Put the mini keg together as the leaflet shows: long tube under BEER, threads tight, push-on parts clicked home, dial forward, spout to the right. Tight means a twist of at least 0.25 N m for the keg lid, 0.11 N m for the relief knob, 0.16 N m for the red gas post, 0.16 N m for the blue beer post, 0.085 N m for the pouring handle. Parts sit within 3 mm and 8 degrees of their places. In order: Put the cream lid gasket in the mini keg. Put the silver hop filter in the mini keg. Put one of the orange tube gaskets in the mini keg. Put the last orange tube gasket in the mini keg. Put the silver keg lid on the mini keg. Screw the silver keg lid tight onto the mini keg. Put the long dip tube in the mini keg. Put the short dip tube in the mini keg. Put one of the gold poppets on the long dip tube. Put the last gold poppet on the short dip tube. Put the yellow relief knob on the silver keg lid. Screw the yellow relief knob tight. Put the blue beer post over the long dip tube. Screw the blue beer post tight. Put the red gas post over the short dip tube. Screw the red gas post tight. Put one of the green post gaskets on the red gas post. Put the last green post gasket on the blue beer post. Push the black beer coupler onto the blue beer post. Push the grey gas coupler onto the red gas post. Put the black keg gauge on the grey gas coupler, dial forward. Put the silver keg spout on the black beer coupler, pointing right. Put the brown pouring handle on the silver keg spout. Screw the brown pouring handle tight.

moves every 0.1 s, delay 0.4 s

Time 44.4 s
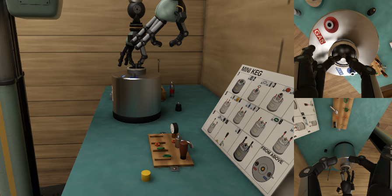C516 R518512442489595531406500467025t500478629i523601631m500521631r477601631e474431368 L490538516498600501583502444008t500514644i523423645m500489646r477422645e470428575

L499506501
L498506501
hold
hold
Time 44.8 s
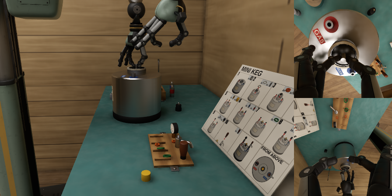C516 R518512442489595531406500467025t500478629i523601631m500521631r477601631e474431368 L490539516498600501583502444008t500514644i523423645m500489646r477422645e470429575

hold
R499505501499502500500 L499500500t500492497m500512495
R500514500498504499500 Lt500499500m500501500
R502527499496508499500 Lt500501500m500499500
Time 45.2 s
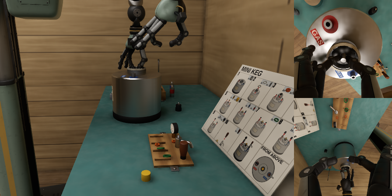C516 R518512442489595531406500467025t500478629i523601631m500521631r477601631e474431368 L490541516498600501583502444008t500514644i523423645m500489646r477422645e470430575

R504539498494512499500 Lt500501500
R505546498494514498500e512507510 L499500501t500501500
R505548499494514498500e515510514 L499498501t500501500m500500499
R505549499493514499500e519513517 L499492501t500504500m500497500
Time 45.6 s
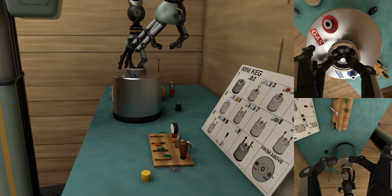C516 R518519442492596528404500473025t500478629i523601631m500521631r477601631e475433369 L490541516498600501583502444010t500515645i523423645m500487647r477422645e470430574

R505550498493514499500e520514519 L498485503t500502499m500499499
R505549498493515499500e519521519 L497481512499497500500t500504500i500497499m500496500r500497499
R505548499493515499500e517528520 L496480524498494501500t500507500i500487493m500492500r500487493e488486525
R505548500493514500500e518528524 L494482538497491502500t500510500i500486492m500489500r500482489
